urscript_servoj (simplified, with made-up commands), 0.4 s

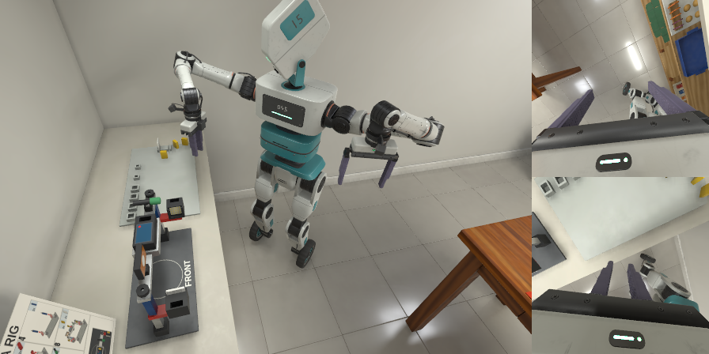R joints 127 57 -118 115 -72 86 -51, 400 -270 230, 0 -2 -100, -97 -24 0, 34. L joints 167 79 -134 111 -66 116 -119, 315 416 348, 0 0 -100, 48 -88 0, 128. Torso joints 398. Base. Camera 1095 504 989, -64 -38 -67, -54 84 4
right: servoj([2.2200, 0.9949, -2.0660, 2.0097, -1.2483, 1.5050, -0.8942])
right: rq_move(187)
left: servoj([2.9194, 1.3794, -2.3423, 1.9405, -1.1551, 2.0160, -2.0805])
left: rq_move(0)
set_torso([0.398])
set_base([0.000, 0.000, 0.0000])

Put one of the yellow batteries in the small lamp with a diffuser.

right: servoj([2.2109, 1.0875, -2.0799, 2.0222, -1.2992, 1.5250, -1.0070])
set_base([0.000, 0.000, -0.0001])
